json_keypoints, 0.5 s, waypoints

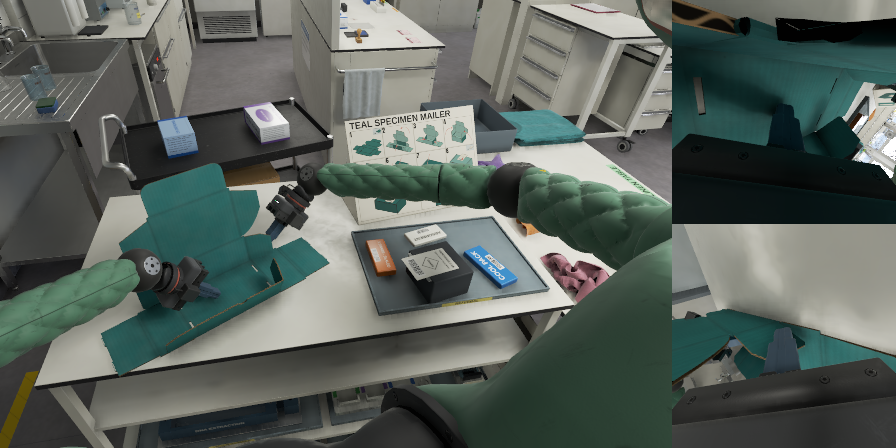R 889 65 38, -19 73 -66, 18 -63 -75, 0. L 778 227 16, 17 -62 -76, 19 -74 65, 0. Base. Camera 43 235 774, 72 -32 -62, -39 -92 2
{"right": {"points": [911.1, -22.3, 117.6, 886.7, 71.4, 46.0, 890.3, 58.7, 30.9]}, "left": {"points": [757.3, 302.4, 107.2, 780.2, 220.1, 22.4, 776.4, 234.8, 9.4]}, "base": [0.0, 0.0, 0.000]}

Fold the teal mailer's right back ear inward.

{"right": {"points": [824.2, 32.5, 126.3, 821.9, 115.4, 38.9, 828.8, 100.8, 27.2]}, "left": {"points": [756.1, 300.5, 99.1, 777.8, 218.4, 13.7, 773.8, 233.5, 0.6]}}
